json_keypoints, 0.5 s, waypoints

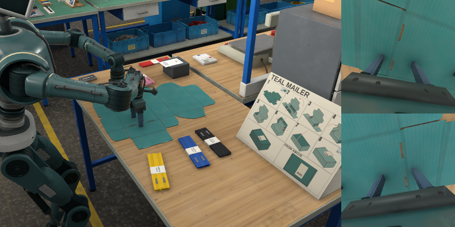R 455 -111 15, -1 0 -100, 6 -100 0, 74. L 443 107 15, 0 0 -100, 5 -100 0, 75. Base. Camera 83 -1348 849, 34 78 -53, 91 -41 -1
{"right": {"points": [455.9, -110.9, 135.0, 451.8, -63.9, 15.0, 457.3, -158.2, 15.1]}, "left": {"points": [442.5, 107.0, 135.0, 445.3, 59.7, 15.0, 440.1, 154.3, 14.9]}, "base": [0.0, 0.0, 0.000]}

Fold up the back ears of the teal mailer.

{"right": {"points": [464.0, -114.2, 145.9, 459.8, -67.7, 25.5, 465.3, -162.6, 26.2]}, "left": {"points": [448.1, 110.0, 145.8, 451.1, 61.6, 26.2, 445.5, 156.5, 25.4]}, "base": [0.3, 0.0, 0.000]}
